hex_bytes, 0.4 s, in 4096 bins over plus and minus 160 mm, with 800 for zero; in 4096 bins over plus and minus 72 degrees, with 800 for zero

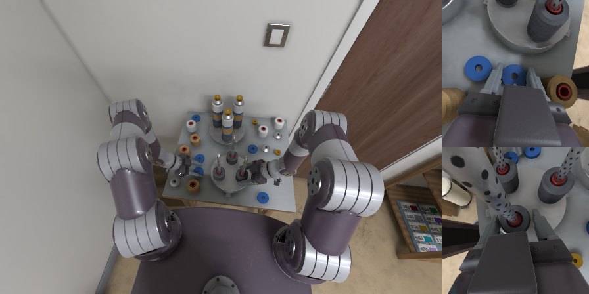R 98 774 341, -70 70 13, 19 1 98, 71. L -110 815 386, 70 71 4, 6 1 -100, 52. Base. Camera 835, 0 84 54, 100 0 0

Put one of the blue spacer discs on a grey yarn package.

7CD7F67CB8008008003F58828027798008008008C3800800800
